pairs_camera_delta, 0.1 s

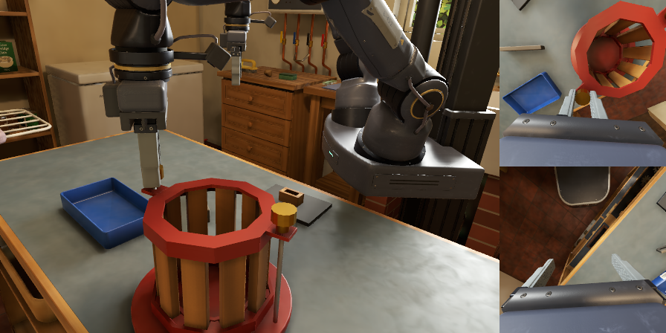R -36 -249 972, -3 92 40, -1 40 -92, 110. L -126 7 454, -3 92 40, 19 39 -90, 26. Base. Camera 1180, 3 -92 -40

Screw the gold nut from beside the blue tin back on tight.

R: position x=+0 y=+0 z=+0 rotation rx=+0.0 ry=+0.0 rz=+0.1 | L: position x=+1 y=+1 z=+1 rotation rx=-0.8 ry=+25.7 rz=+11.1 grip=-11 | base forward=+0 left=+0 turn_left=+0.0
